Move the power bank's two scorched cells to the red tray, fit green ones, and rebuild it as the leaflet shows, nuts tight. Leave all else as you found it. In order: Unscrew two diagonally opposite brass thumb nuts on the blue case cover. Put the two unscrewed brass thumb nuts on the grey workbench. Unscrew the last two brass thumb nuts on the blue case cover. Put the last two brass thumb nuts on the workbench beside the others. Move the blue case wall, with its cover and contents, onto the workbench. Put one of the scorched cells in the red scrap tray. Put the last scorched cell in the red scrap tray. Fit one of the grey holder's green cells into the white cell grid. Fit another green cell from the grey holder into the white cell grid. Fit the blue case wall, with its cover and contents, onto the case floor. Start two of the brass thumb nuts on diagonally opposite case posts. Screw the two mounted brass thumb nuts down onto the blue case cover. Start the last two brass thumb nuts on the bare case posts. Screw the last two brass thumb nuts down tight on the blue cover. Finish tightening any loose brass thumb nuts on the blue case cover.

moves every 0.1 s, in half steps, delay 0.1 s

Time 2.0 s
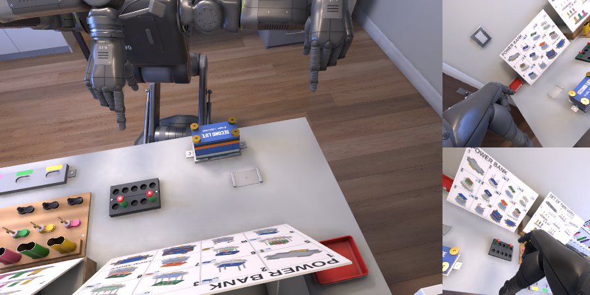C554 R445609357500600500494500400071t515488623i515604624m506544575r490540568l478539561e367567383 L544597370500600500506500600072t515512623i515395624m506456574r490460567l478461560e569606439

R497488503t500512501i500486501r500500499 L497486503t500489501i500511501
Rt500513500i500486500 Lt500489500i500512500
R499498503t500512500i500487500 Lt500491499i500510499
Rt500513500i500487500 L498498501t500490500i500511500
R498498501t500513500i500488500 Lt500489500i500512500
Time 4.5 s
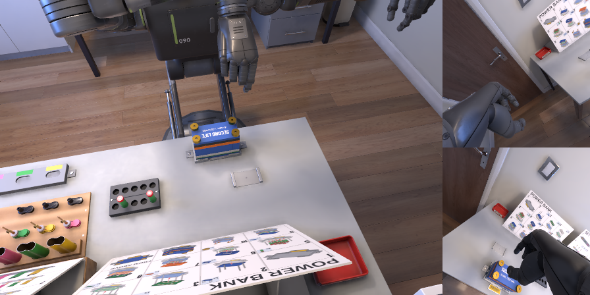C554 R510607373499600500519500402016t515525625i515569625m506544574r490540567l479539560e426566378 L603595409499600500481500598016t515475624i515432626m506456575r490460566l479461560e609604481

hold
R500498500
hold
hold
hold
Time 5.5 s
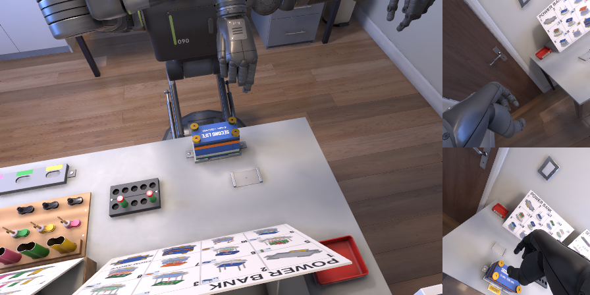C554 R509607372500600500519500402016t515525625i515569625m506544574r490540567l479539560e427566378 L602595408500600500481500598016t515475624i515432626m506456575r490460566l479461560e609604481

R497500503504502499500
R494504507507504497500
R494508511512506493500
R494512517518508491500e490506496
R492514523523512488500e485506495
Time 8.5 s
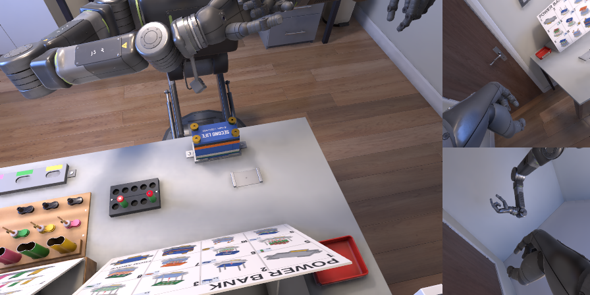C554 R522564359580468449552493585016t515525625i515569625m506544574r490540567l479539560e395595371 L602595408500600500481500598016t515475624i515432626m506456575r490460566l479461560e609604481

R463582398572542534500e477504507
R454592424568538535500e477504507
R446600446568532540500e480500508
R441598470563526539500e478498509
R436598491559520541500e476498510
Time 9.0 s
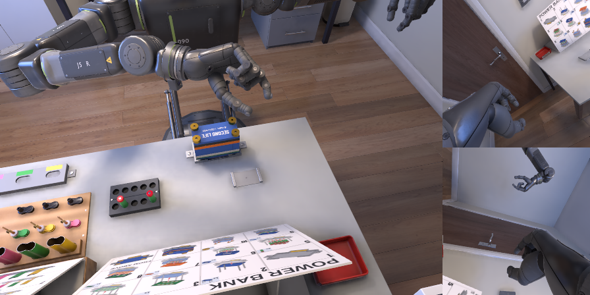C554 R510590337557534425582471550016t515525625i515569625m506544574r490540567l479539560e389595373 L602595408500600500481500598016t515475624i515432626m506456575r490460566l479461560e609604481

R435594511558514541500e480500508
R436580528556510538500e482494509
R435572541554506537500
R436560550549500536500
R440548554546496533500
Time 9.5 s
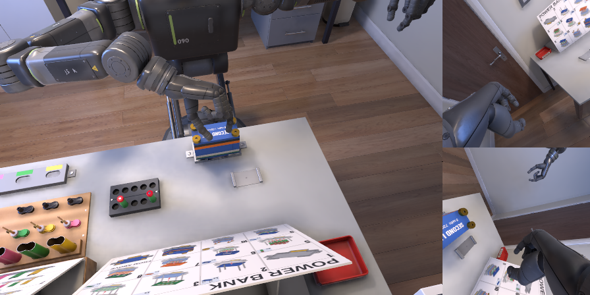C554 R493615343530582450594483529016t515525625i515569625m506544574r490540567l479539560e383595376 L602595408500600500481500598016t515475624i515432626m506456575r490460566l479461560e609604481

R443538557542496529500
R447528556538494526500
R453518554535492523500e491492506
R457512548530492520500
R461506542524492516500
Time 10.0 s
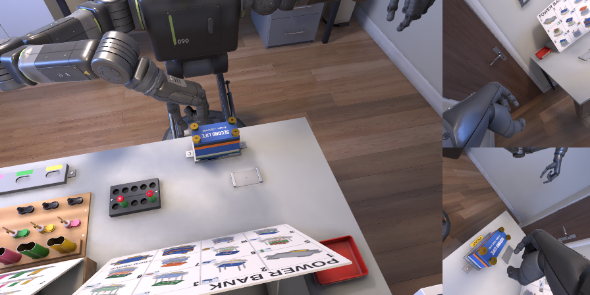C554 R478625359510598484595496530016t515525625i515569625m506544574r490540567l479539560e380595377 L602595408500600500481500598016t515475624i515432626m506456575r490460566l479461560e609604481

R469502536520494511500
R475500529517494510500
R480500521512496508500
R487500512508498503500
R492498507
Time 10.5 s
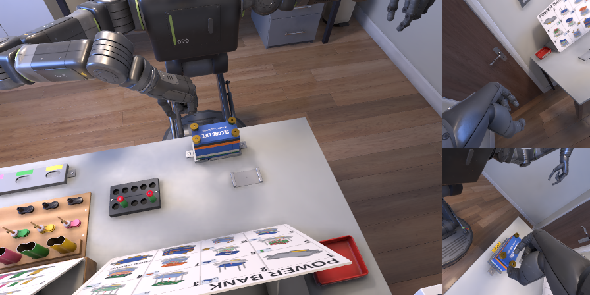C554 R471626367500600499594500535016t515525625i515569625m506544574r490540567l479539560e378595378 L602595408500600500481500598016t515475624i515432626m506456575r490460566l479461560e609604481

hold
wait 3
L496500500
L495502498499502503500
L493506494499504503500
L494508490497504503500
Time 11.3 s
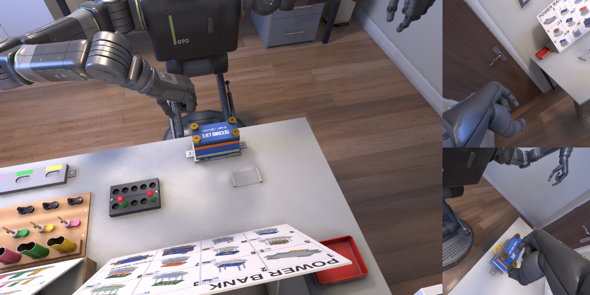C554 R471625367500600500594500535016t515525625i515569625m506544574r490540567l479539560e378595379 L601595408499600500482500598016t515475624i515432626m506456575r490460566l479461560e609605481

L490510487498506505500
L487514484497508508500
Re500498500 L485516480497508508500e501522487
L482520477497510508500
L475518471495512509500e501524482
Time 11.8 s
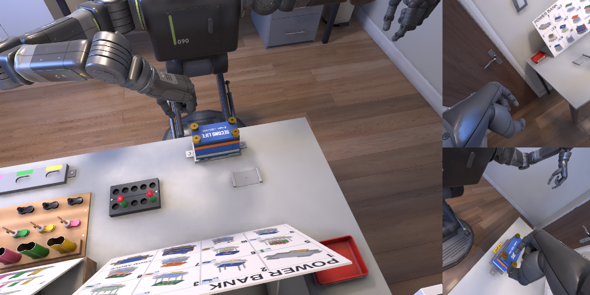C554 R471626367500600500594500535016t515525625i515569625m506544574r490540567l479539560e378595379 L599599403493600498487501599016t515475624i515432626m506456575r490460566l479461560e609608480

L470522469494514511500e501526480
L466520464494516511500e501526476
L460522460494518511500e500526474
R498498501500498500500 L452518457492518512500e499524466
L445518455492520512500e498524464
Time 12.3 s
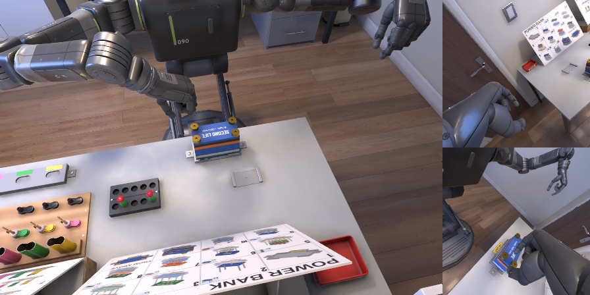C554 R471625367500600500594500535016t515525625i515569625m506544574r490540567l479539560e377595379 L591605394484599495501505600016t515475624i515432626m506456575r490460566l479461560e610614475

L438516452492522512500e498520458
L430512450491524510500e497514456
L422510451493526509500e497510449
L417508454493526509500e495504450
L411506456492526507500e494498448
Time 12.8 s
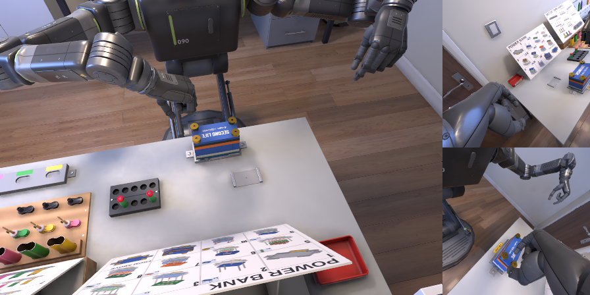C554 R471626367500600500593500536016t515525625i515569625m506544574r490540567l479539560e378595378 L574610381473596494521512597016t515475624i515432626m506456575r490460566l479461560e609618463

L406502458492528507500e492492449
L402502464493528505500e491486445
L401500469493528503500e490480448
L402502475494526502500e487474447
L401500479496526500500e489468451
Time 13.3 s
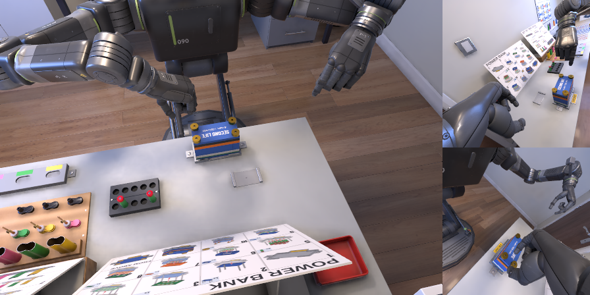C554 R471626367500600500593500536016t515525625i515569625m506544574r490540567l479539560e378595378 L550612370467594496544519588016t515475624i515432626m506456575r490460566l479461560e607616449

L403502485497524497500e487462451
L409506489496522495500e484458455
L416506495495520493500e481452458
L424510498496520491500e481448463
L433514499498516490500e480446467
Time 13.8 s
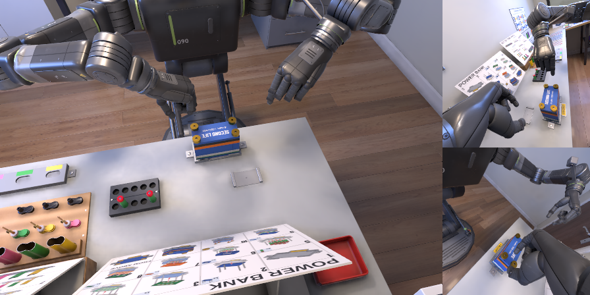C554 R471626367500600500593500536016t515525625i515569625m506544574r490540567l479539560e378595379 L525613366470596500562519576016t515475624i515432626m506456575r490460566l479461560e603605436

L442514500498514490500e481446473
L451516502498512490500e481446480
L462516502497510488500e481444486
L470518501499508487500e479446485
L477518501499506487500e479448491
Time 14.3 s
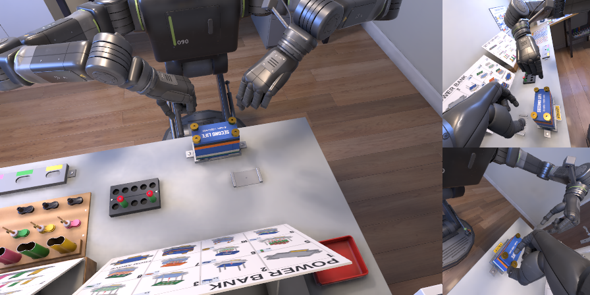C554 R471626367500600500593500536016t515525625i515569625m506544574r490540567l479539560e378595378 L512618366481598502573513567016t515475624i515432626m506456575r490460566l479461560e598590429

L485518500497504488500e481450497
L492516501497502488500e482456499
L497514499497500488500e484458502
L499510498497500488500e483460500
L504508499498500490500e484464502
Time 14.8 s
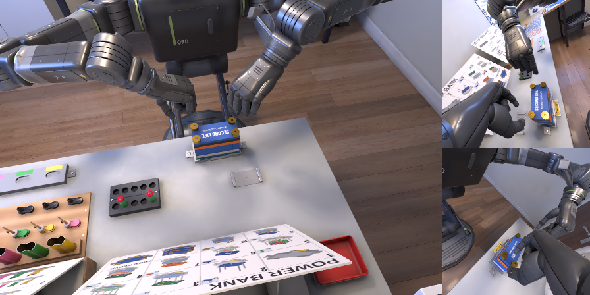C554 R471626367500600500593500536016t515525625i515569625m506544574r490540567l479539560e378595378 L509623365492600502576505564016t515475624i515432626m506456575r490460566l479461560e592578428

L504506500499498492500e486470503
L506506500500498494500e491478504
L506504498498498494500e493482505
L504502499e492486501
L503502501499500498500
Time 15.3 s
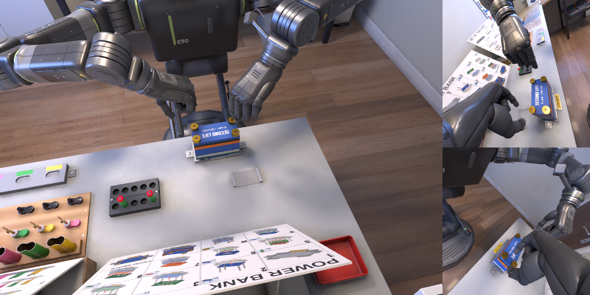C554 R471626367500600500593500536016t515525625i515569625m506544574r490540567l479539560e378595379 L510625364499600500576501565016t515475624i515432626m506456575r490460566l479461560e589570429

hold
hold
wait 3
L501498504
hold
hold
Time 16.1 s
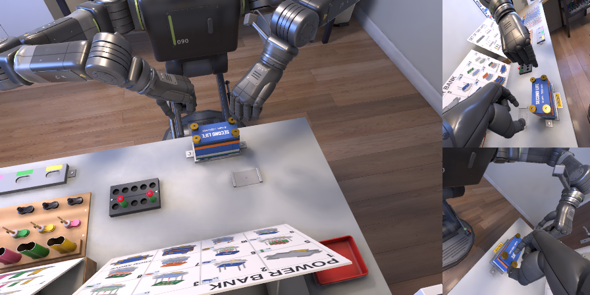C554 R471626367500600500593500536016t515525625i515569625m506544574r490540567l479539560e378595379 L511626364500600500576500565016t515475624i515432626m506456575r490460566l479461560e589570429

hold
R501500504500514500500t500501500 L496500501500514500500
R504504505500532500500i500499500 L494504502500530500500
R507510506500552500500e477484518 L492510501500552500500
R511514506498568501500e476474520 L490514502499568498500
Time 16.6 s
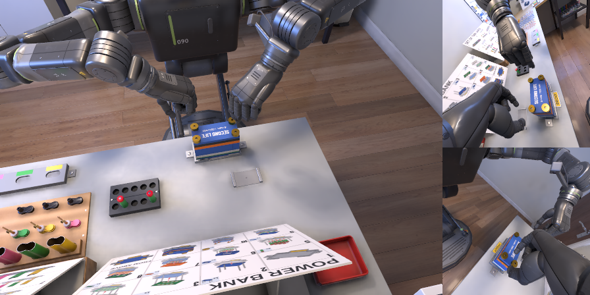C554 R471626367500600500597500525016t515526625i515569625m506544574r490540567l479539560e376594380 L510626364500600500582500557016t515475624i515432626m506456575r490460566l479461560e590572428

R511516506498578501500e486466519 L488518503500578500500
R512516508500582500500e497460514 L487518501500582500500
R512516508499584498500e512462504 L487516501500584500500
R515518509499586498500e527462493 L486518503500586500500
R515520509499586498500 L486522502500586500500
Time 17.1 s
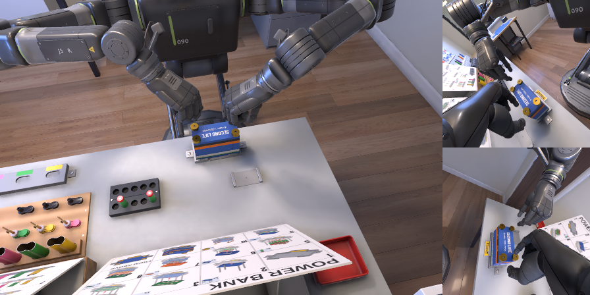C554 R474631369499600500591501458015t515526625i515568625m506544574r490540567l479539560e374586383 L507631364500600500600500492016t515475624i515431626m506456575r490460566l479461560e585585414

R514524507500582500500 L487528501500580500500e438524443
R510530504500562500500 L492530501500558500500
R506532504500536500500 L496532501499536498500
R501532504500516500500 L499532503499516498500
R501526502 L499526503
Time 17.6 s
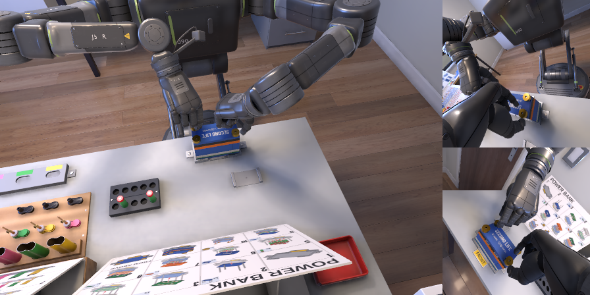C554 R477639370500600500552500414015t515526625i515568625m506544574r490540567l479539560e386580378 L505638364500600500578500437016t515475624i515431626m506456575r490460566l479461560e573591402

R501516502 L500516504
hold
hold
hold
hold
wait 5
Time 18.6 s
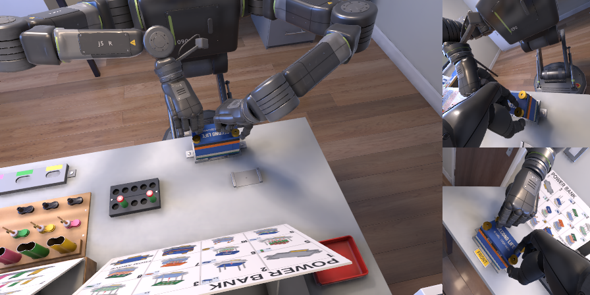C554 R477642370500600500550500413015t515526625i515568625m506544574r490540567l479539560e387582377 L505642364501600500577499436016t515475624i515431626m506456575r490460566l479461560e573594402

hold
R501498504
R503498503
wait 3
R498498501500498500500t500505500i500496500 L499498503500498500500t500495500i500505500
R496498501499494498500 L499498503501494502500
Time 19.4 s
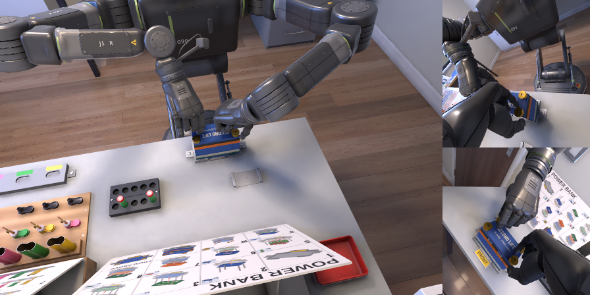C554 R477642370500600500550500413015t515526625i515568625m506544574r490540567l479539560e388582377 L505642364501600500577499436016t515475624i515432626m506456575r490460566l479461560e573594402

R498498501499494498500t500505500i500496500 L501498502501492502500i500506500
R499498503500492500500t500505500i500496500 L501498502500492500500t500496500i500506500
R501498502500490500500t500500499i500496500 L501498502500490500500t500499500i500503499
R500498500500486500500t500501499i500499500 L501498502500486500500t501492498i501509497m500500498r500500499l500500499
R500498500500472500500t501508498i501494498m500500499r500500499l500500499e480506508 L501498502500472500500t502486495i503515494m500500497r500500497l500500497
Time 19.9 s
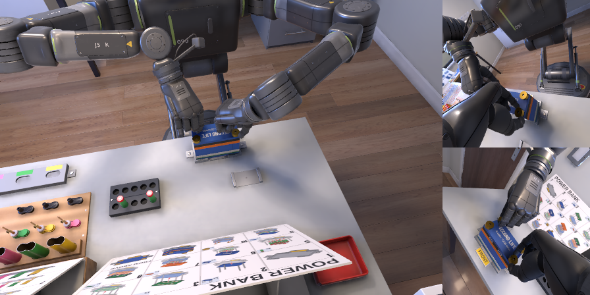C554 R477642370500600500556500417008t515530625i515563626m506544574r490540567l479539560e385583378 L505642364500600500581500442009t515471625i515437626m506456575r490460566l479461559e574594403

R499498503500458500500t501515496i502489496m500500497r500500497l500500497 L500498500498458501500t502484495i503517494m500500497e529490523
R499498503500442500500t501519494i502485494 L501498502498442501500t502483495m500500497r500500497l501500497
R501498502500430500500m500500497r500500497l501500497 L501496502500430500500m500500497r500500497e542478541
R501498502500424500500i503484495m500500497r500500497l501501497 L501496502500426500500t503484495m500500497l501500498
R501496502499424498500m500500497r500500497 L501498502500424500500t505484495m500500497r500500497l500500498
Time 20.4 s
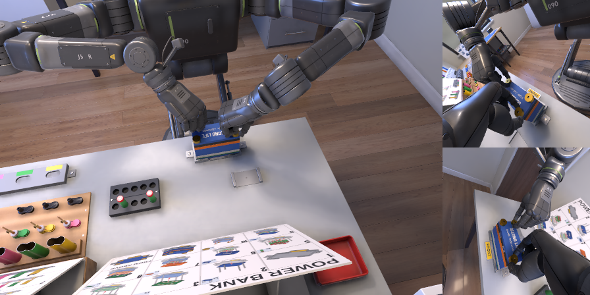C554 R477643370499600500588501452006t516533624i515562625m506544571r490540563l479539556e378586380 L505642364500600500599500486006t513469624i516439625m507456570r490460561l480461555e582591410

R501496502499424498500t500516495m500500497r500500497l500500498 L501498502498424501500e525458542
R501498502500424500500m500500497r500500497l500500498 L501496502498424501500t505484495m500500497r500499497l500500498
R501498502500424500500 L501496502500426500500e498430533
R499498503500426500500m500500497r500501497l500501498 L499498503500428500500m500500497l500499498
R499498503499432498500 L499498503500432500500e462404524
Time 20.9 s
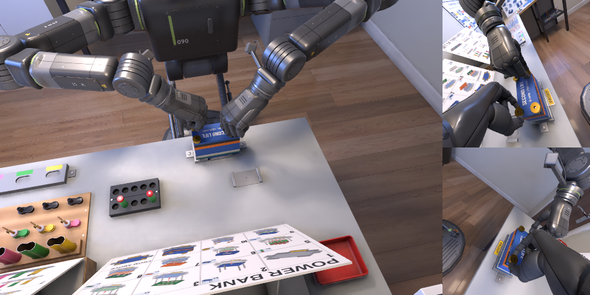C554 R477642370500600500598500518006t515532624i516562625m506544566r490540559l479540553e377594379 L505642364500600500586500551007t514469624i516439625m507456566r491459557l479461553e587578420

R499498503499436498500e540518477 L500498504501436502500m500499498r499499499l500499499
R499498503498436501500t502517495m500501498r499501499l500501499 L500498504500438500500e460442507
R501498502498434501500 L500498504500434500500e479486491
R501498502500432500500 L501498502500430500500t505484495m500500499r500498499l500499499e487508477
R501498502500430500500r500502499l500501500 L498498501500428500500
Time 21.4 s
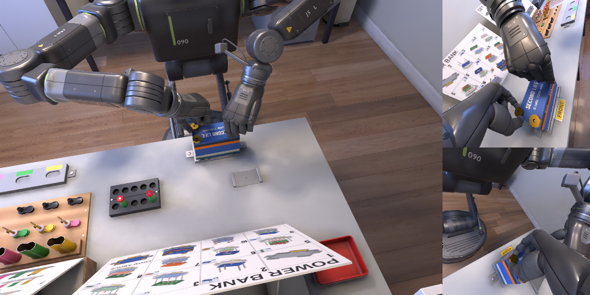C554 R477642370501600500571500571006t515533624i516563625m506545563r490542556l478541551e388600373 L505642364500600500543500590007t514469624i516439625m507455563r490459556l478459551e578561423

R499498503498426501500 L498498501500424500500
R499498503499426503500 L498498501500424500500
R499498503499428503500e568500486 L498498501499428498500e432476471
R501498502500442500500 L498498501499440498500
R499498503500460500500 L499498503500458500500
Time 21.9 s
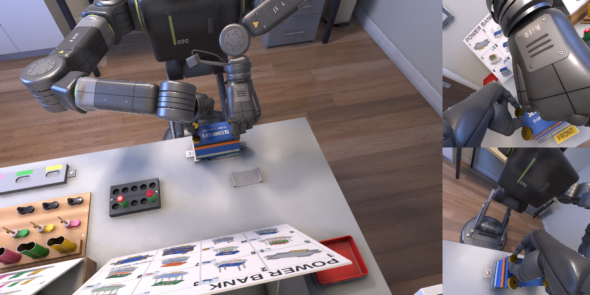C554 R477642370500600500514500599006t515532624i516562625m506545563r490543556l478542551e404602368 L505642364500600499480501598007t515469624i516439625m507455562r490457556l478459551e567558416

R499498503498480501500 L499496503502478499500
L499498503502492499500
hold
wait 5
R499496503t502511497i501490497 L498496501t503489497i501510497
R499494503t500503499i500498499 L498494501t501497499i500502499
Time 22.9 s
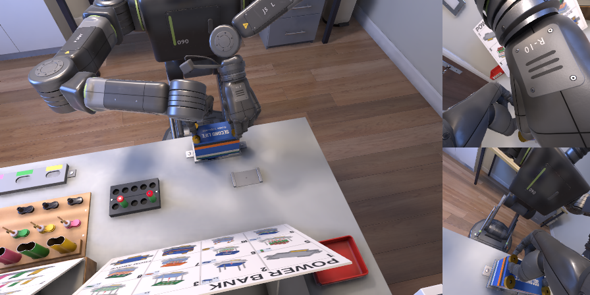C554 R477642370500600500501500600006t515533624i516562625m506545563r490543556l478542551e409602367 L505642364500600500466500594007t515469624i516439625m507455562r490457556l478459551e561556414

R499488503500506500500t500499500i500501500 L498488501500506500500t500501500i500499500
R499482503500516500500t500499500i500501500 L499480503500516500500t500501500i500499500
R499480503500538500500t500498500i500502500e468488506 L501478502500538500500t500502500i500498500e539502523
R499484503500562500500t500496500i500503500m500500501r500499501l500500501e446488511 L501484502500562500500t500503500i500497500m500500501r500501501l500500501e559516528
R498488501500580500500t500495500m500499505r500498504l501498503e429490516 L501490502500580500500i500496500m500501505r500502504l501502503e573530531
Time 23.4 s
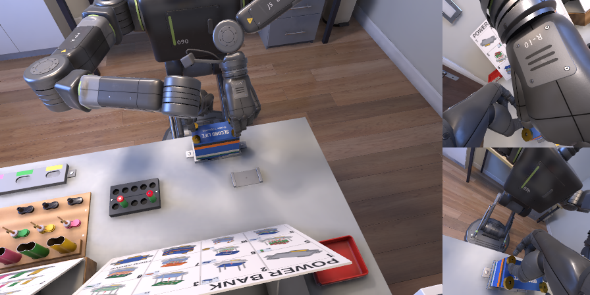C554 R477640370500600500514500599009t515531625i516564625m506545563r490543556l478542551e406600368 L504639364500600500479500598010t515471624i516437625m507455562r490457556l478459551e565556417

R499492503500588500500m500500506r500499503l501497504e422494521 L501494502500588500500t500502500m500501506l500501504e575540530
R501494502499586498500i499501500m500500506r500499506l500499504e426488525 L501496502498586501500m500500506r500501506l501502504
R501496502499582498500m500500503l500500503 L501496502499582503500m500500502r500501505l500501505
R498498501501576497500m500500502l500500503 L499496503501578502500m500500502r500501504e549570500
R498500501501576497500m500500502r500500502 L498498501500576500500i499500500m499500502r500500502l500499503e549604482
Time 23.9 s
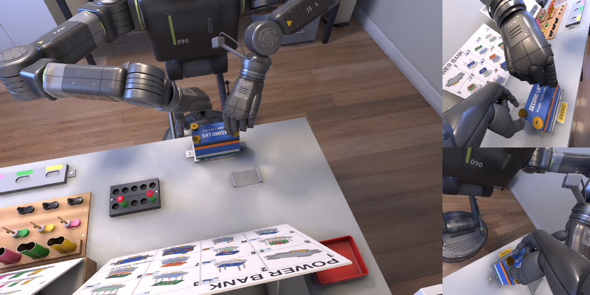C554 R477638370499600499578501563015t515526624i515568625m506544570r490541562l478540556e387597373 L505638365501600500551500586014t515474624i516433625m507456569r490459562l479461556e582565424

R498498501500578500500r500500502l500500502 L500500500500578500500r500500502l501500502e540620471
R501496502500580500500m500500502r500500502l501500501e463450532 L503498501500580500500m500500502e521620466
R500498504499580498500m500500502l501500501 L501498502500582500500m500500502e501614461
R500496504499580498500r500499501 L501498502500582500500m500500502e483590457
R499498503500580500500m500500502l500499501 L499500503500582500500m500500502
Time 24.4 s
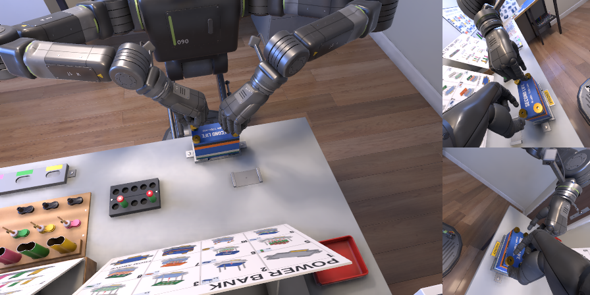C554 R477638370500600500600500497015t515526624i515568625m507544572r490541565l479540559e376587381 L505638364501600500595499532014t515474624i515432625m506456572r490460566l479461560e589593417

R500498500500580500500 L498498501500580500500m500500502
R501498502500582500500e529446503 L498500501500582500500
R499498503500586500500 L501500502500584500500
R501496502500592500500e567446490 L501498502500590500500e432496450
R501498502500600500500 L501498502500598500500e423486449
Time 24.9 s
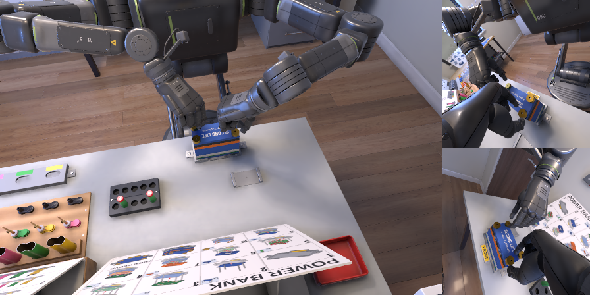C554 R477638370500600500572500431015t515526624i515568625m507544574r490540566l478539560e381574383 L505638364500600500591500459014t515474624i515432625m506457574r490460566l479461560e578603405

R501498502500608500500 L498496501497608499500
R501498502500614500500e623454489 L498500501497614499500e409466457
R501498502498606501500 L498500501499606498500e418436473
R501502504499590503500 L501500502499588498500e434430486
R500508504501568502500 L501506504499566498500e451450492
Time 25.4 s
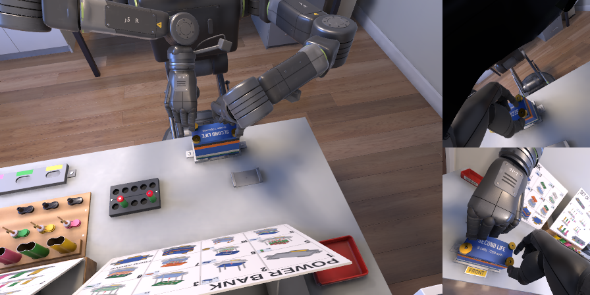C554 R477638370501600500486500401015t515526624i515568625m507544574r490540566l478539560e407562381 L504638364499600500520500402014t515474624i515432625m506457574r490460566l479461560e558595394

R501512502501546502500 L501512502499544498500e466466496
R499516503501526502500 L500514500499526498500e480482499
R500514504500512500500 L498514501500512500500e488494498
R499510503500506500500 L499510503500506500500e497504499
R501504502
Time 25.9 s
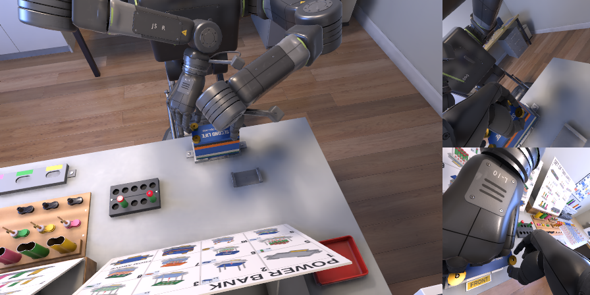C554 R477642370500600500450500413015t515526624i515568625m507544574r490540566l478539560e419563380 L505642364500600501483500401014t515474624i515432625m506457574r490460566l479461560e550587393

hold
hold
hold
R500498500500496500500t500505500i500495500 L499500503498496501500t500496500i500504500
R500498500500494500500 L501500502498494501500
R501498502500492500500t500505500i500495500 L501498504500492500500i500504500
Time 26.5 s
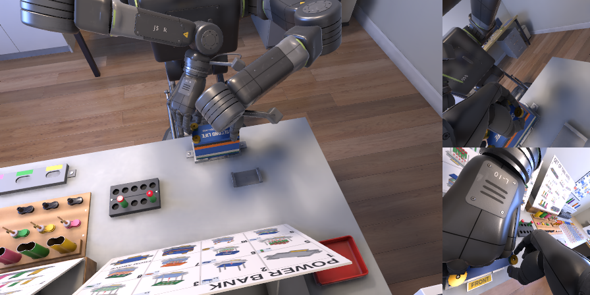C554 R477642370500600500450500413013t515527625i515567625m507544574r490540566l478539560e419563379 L505642364500600500483500402013t515473624i515433625m506457574r490460566l479461560e550588393

R499496503500492500500t500500499i501495500 L499498503500492500500t500497500i500505500
R499498503500490500500t501504499i501496499 L499498503500490500500t500501500
R499498503500486500500t501511497i502490497m500499498r500501498l501501498 L501498502500486500500t501500500i500501500
R501498502500472500500t501518495i502485494m500500497r500500497 L501498502500472500500t501493499i501507498m500500499r500500499l500500499
R501498502500458500500t501518495i502484494m500500497r500500497l501500497 L498498501500458500500t501486496i502513495m500500497r500500497l500500497e520500507
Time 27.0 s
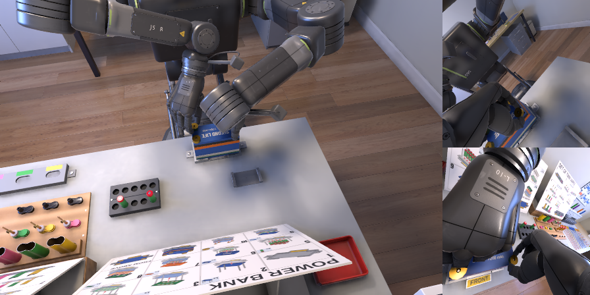C554 R477642370500600500458500409008t516530624i516563626m507544574r490540566l479539559e417563379 L505642365500600500492500400010t515471624i515437626m506456574r490460566l479461560e552588393

R499498503500442500500i503484494m500500497r500500497l501500497 L499498503500442500500t501488497i502511496l501500497
R499498503500432500500i503484495m500500497r500500497 L499498503500432500500t501494498i501506498m500500497r500500497
R499498503499428498500m500500497r500500497l500500498e421516506 L501498502500426500500m500500497r500500497l501499497e550498523
R500498500499426498500m500500497r500500497l500500498 L501498502500426500500m500500497
R498498501500426500500 L501498502498426501500m500500497r500500497l500500498e556490531
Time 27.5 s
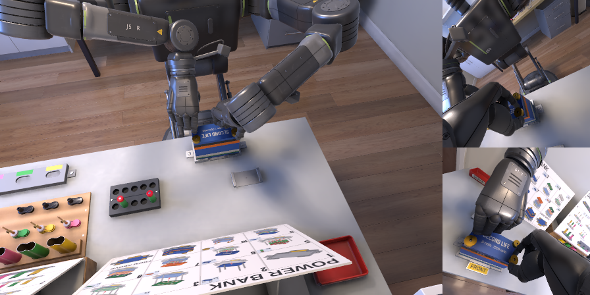C554 R477642370500600500509500400006t516531624i516562625m507544569r490540561l479540555e403566379 L505642365500600500543500410008t515470624i516438625m506456570r490460562l480461556e562588397

R499498503500426500500m500500497r500501497l500501498 L500498500498426501500t501492498i501508498m500500497r500500497l500500498
R499498503500426500500 L501498502498426501500t501494499i501506499m500500497r500499498
R500498500500424500500i502484494m500500497l500501498e437530515 L501498502499426503500t501492498i501508498m500500497r499499498l500499498e553484541
R500498500502424499500 L501498502499426503500t501491498i501510497m500500497
R499498503502426499500m500501498r499501499l500501499 L501498502500424500500t501489497i501512496m500499498r499499499l500499499
